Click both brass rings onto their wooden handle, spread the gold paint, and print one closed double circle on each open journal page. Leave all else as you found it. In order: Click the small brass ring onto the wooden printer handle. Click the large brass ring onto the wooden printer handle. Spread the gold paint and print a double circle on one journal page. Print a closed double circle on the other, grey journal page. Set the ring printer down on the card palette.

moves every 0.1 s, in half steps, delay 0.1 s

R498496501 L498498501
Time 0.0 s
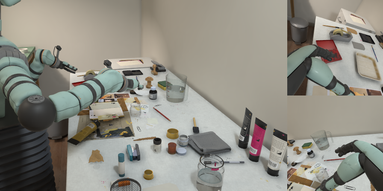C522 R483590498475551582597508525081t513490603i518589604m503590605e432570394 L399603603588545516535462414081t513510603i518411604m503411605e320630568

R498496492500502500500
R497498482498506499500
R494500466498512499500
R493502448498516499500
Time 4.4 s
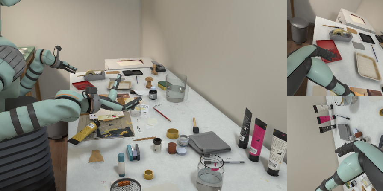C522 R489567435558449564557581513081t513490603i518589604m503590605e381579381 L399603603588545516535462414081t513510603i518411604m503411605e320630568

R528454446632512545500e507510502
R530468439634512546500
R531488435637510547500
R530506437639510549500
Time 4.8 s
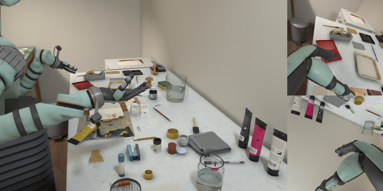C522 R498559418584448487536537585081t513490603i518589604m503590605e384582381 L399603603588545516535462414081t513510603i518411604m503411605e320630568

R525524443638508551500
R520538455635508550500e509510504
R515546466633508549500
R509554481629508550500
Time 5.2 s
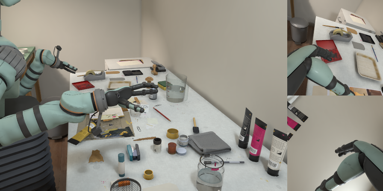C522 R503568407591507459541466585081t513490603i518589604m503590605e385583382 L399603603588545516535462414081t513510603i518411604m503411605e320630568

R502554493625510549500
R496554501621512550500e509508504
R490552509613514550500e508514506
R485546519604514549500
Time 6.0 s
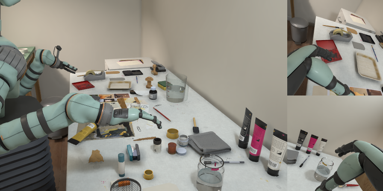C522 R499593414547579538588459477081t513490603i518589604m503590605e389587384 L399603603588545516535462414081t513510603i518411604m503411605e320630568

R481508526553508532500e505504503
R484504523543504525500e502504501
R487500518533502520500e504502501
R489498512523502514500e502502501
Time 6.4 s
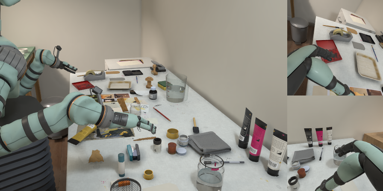C522 R495595420533568565592492462081t513490603i518589604m503590605e390589385 L399603603588545516535462414081t513510603i518411604m503411605e320630568

R493496506513500509500e502502501
R497496503e502500499
hold
hold
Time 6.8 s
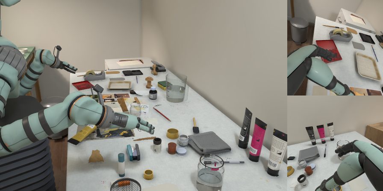C522 R495595422529564571592500461081t513490603i518589604m503590605e391589385 L399603603588545516535462414081t513510603i518411604m503411605e320630569

hold
Rm500499500
Ri498500500m500487500
Ri497500500m500460488
Ri496500500m501454471
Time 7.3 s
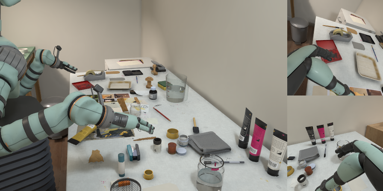C522 R495595422529564571592500462081t513490603i517589604m503581605e391589385 L399603603588545516535462414081t513510603i518411604m503411605e320630569

Ri497500500m502466461
Rm502485470
hold
Rm500499495
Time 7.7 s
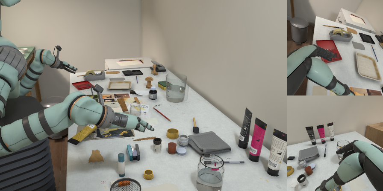C522 R495595422529564571592500462061t513489603i513589604m505537566e391589385 L399603603588545516535462414081t513510603i518411604m503411605e320630569

hold
R498502499t500505501i500495501m500500499
R501510498t500511501i500490501
R505524496t500513501
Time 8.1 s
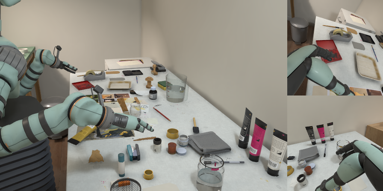C522 R495596422529564571592500462056t513492604i513585605m505537563e390589385 L399603603588545516535462414081t513510603i518411604m503411605e320630569

R509540495t500505500i500494500
R511558495t500504500i500495500
R513574494t500513500i500485500m500500499
R513582494t500502500i500498500m499500500
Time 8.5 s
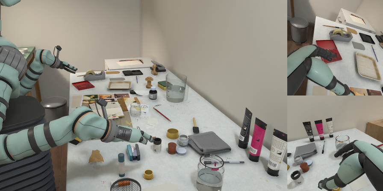C522 R497607420529564571592500462041t513502605i513576605m505537562e391594388 L399603603588545516535462414081t513510603i518411604m503411605e320630569

R510584493498502499500t500499500m500500501e504548534
R510578493m500500501e506544534
R509568495e508532529
R505552496e509522522
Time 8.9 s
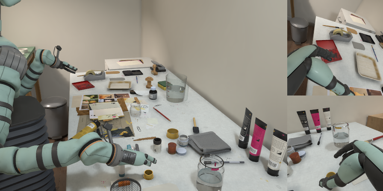C522 R501628419530564570592499461039t513504605i513575605m505537563e392605396 L399603603588545516535462414081t513510603i518411604m503411605e320630568

R503534497e506516515
R501518498
hold
hold
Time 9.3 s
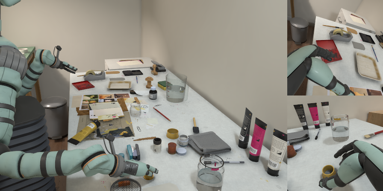C522 R502633418530565570592499461039t513504605i513575605m505537563e393608398 L399603603588545516535462414081t513510603i518411604m503411605e320630568

hold
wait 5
R502502501t500504500i500494500
R506510505
R505518509i500494500
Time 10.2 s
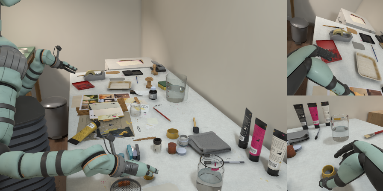C522 R502634418530565570592500461038t513505605i513573605m505537563e394608398 L399603603588545516535462414081t513510603i518411604m503411605e320630568

R505522509t500503500i500494500
R502516506t500503500
R499510502500500500500t500503500i500495500
R498504501t500504500i499495500
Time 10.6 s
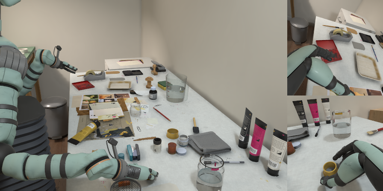C522 R504639420530565570592500461029t513509605i513565605m505537563e395610401 L399603603588545516535462414081t513510603i518411604m503411605e320630568

Rt500504500
Rt500504500i500496500
Rt500505500i500495500
Rt500505500
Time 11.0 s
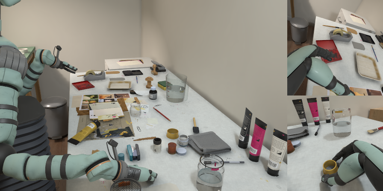C522 R504639420530564570592500461023t513513605i513561605m505537563e395610401 L399603603588545516535462414081t513510603i518411604m503411605e320630568

Rt500505500i500495500
Rt500505500i500495500
Rt500501500i500499500
Rt500507498i501494498m500500499
Rt501513497i502488496m500500497
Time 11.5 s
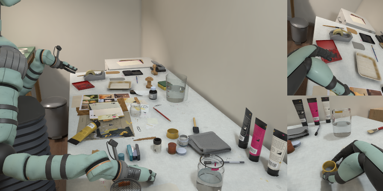C522 R504639420530565570592500461016t513518605i513557606m505537563e395610401 L399603603588545516535462414081t513510603i518411604m503411605e320630568

Rt501517496i502484495
R498490501m500500497
R498482501t501517496m500500497
R498468501
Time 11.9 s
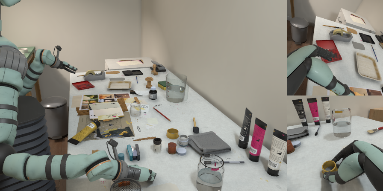C522 R504639420530565570592500461014t513519604i513555605m505537560e395610401 L399603603588545516535462414081t513510603i518411604m503411605e320630568

R498452501m500500497
R498434501
R498420499
R496408501m500500498e506464471
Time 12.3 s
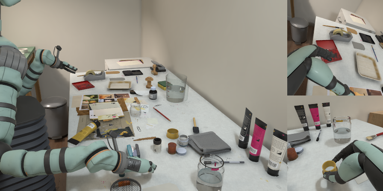C522 R504629420530565570592500461014t513520605i513555605m505537556e395606397 L399603603588545516535462414081t513510603i518411604m503411605e320630568

R497402503e509462472
R495408510502498499500
R491418519502496499500m500501498
R485436536500494500500
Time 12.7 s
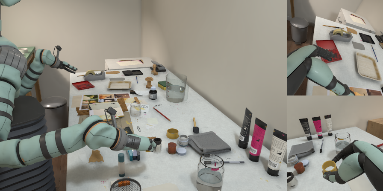C522 R503608422529564571592500462014t513520605i512555605m505537554e397595389 L399603603588545516535462414081t513510603i518411604m503411605e320630568

R481456556500492500500
R474476574500490500500
R469490586502488499500e504510507
R466494591502486499500e510516512
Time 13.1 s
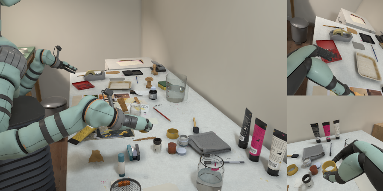C522 R499600433526565572594500466014t513520605i512555605m505538553e398592388 L399603603588545516535462414081t513510603i518411604m503411605e320630568

R466496591500486500500e514514511
R467496593500486500500e520512511
R467496593500486500500e525514514
R467496593500486500500
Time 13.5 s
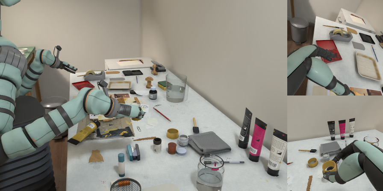C522 R492600453518565574597500476014t513520605i512555605m505538553e401596390 L399603603588545516535462414081t513510603i518411604m503411605e320630568

R467496593502484499500
R466496591502484499500
R466496589500486500500
R470496582500488500500
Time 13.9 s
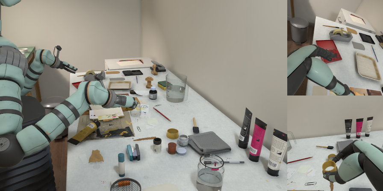C522 R485600474510564576599500487014t513520605i512555605m505538553e408599394 L399603603588545516535462414081t513510603i518411604m503411605e320630569

R474494568500490500500
R481494547500492500500e526514526
R488496531e516512518
R492496515
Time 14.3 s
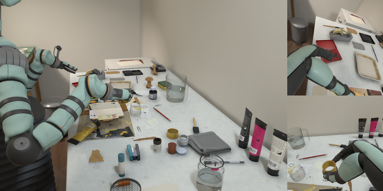C522 R480600489505565576600500494014t513520605i512555605m505538553e416602400 L399603603588545516535462414081t513510603i518411604m503411605e320630568

R495496504500498500500
hold
hold
hold
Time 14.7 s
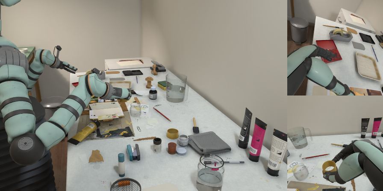C522 R479600491504564576600500495014t513520605i512555605m505538553e417602401 L399603603588545516535462414081t513510603i518411604m503411605e320630568

hold
L496496501
L496492507503496497500
L493486519506490492500e496498507
L490478530511484488500e490496515
L487466541518480482500e487494520
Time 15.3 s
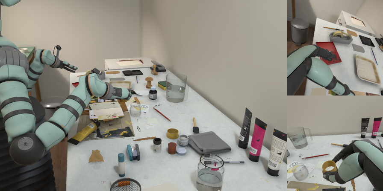C522 R479600491504564576600500495014t513520605i512555605m505538553e417602401 L398601605588543520537463415081t513510603i518411604m503411605e320630569

L485454548524476474500e485494525
L482442551528474469500e482492530
L479428550535476463500e481488535
L480414545540480457500e476484538
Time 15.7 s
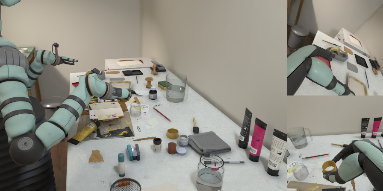C522 R479600491504564576600500495014t513520605i512555605m505538553e417602401 L396591616589522541546470416081t513510603i518411604m503411605e316628575

L479404535546486449500e473480541
L483396520551496446500e469478544
L487392500553508445500e470474546
L494394481555522446500e468468549
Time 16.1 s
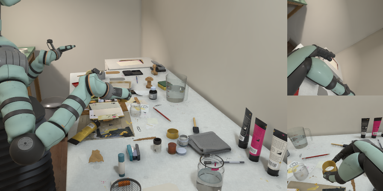C522 R479600491504564576600500495014t513520605i512555605m505538553e417602401 L392569624583474549546482413081t513510603i518411604m503411605e311624584

L503402460557538452500e465464550
L510416441556552463500e465460552
L517436424551564477500e465454552
L527460413548572494500e467450549
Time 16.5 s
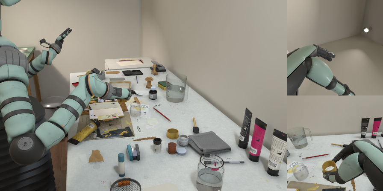C522 R479600491504564576600500495014t513520605i512555605m505538553e417602401 L392547615574433507518509402081t513510603i518411604m503410605e304616595

L533486407546576514500e468444549
L538514408543574533500e468438549
L538542418538566551500e472432548
L536566439534550565500e474426545
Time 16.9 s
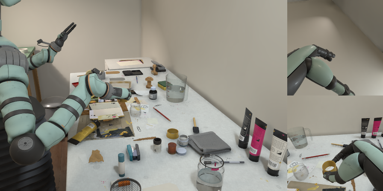C522 R479600491504565576600500495014t513520605i512555605m505538553e417602401 L401546591564452441456540420081t513510603i518411604m503410605e296601608

L532586466531532576500e477424542
L524594495526514582500e480422537
L512594528524494581500e480422533
L504584557521476573500e485426525
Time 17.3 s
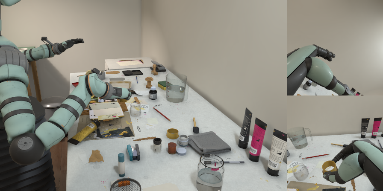C522 R479600491504565576600500495014t513520605i512555605m505538553e417602401 L407564584563497422425522438081t513510603i518411604m503410605e292589614

L495566576519466563500e487434520
L486546587517458551500e490440515
L480530589518454539500e491448511
L479514583516456527500e496454507
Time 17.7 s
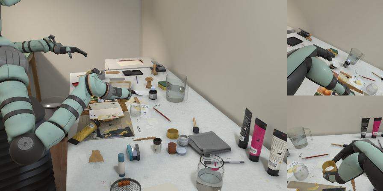C522 R479600491504565576600500495014t513520605i512555605m505538553e417602401 L407581601571539441437497422081t513510603i518411604m503410605e289574618

L480502573514462519500e497464505
L481494558512468511500e497476503
L485490542508476506500e499482502
L488494524505484503500e501490502
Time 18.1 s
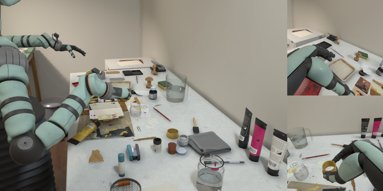C522 R479600491504565576600500495014t513520605i512555605m505538553e417602401 L403583618577555468463498407081t513510603i518411604m503410605e287565619

L494496508e504496501
Le500502500
hold
hold
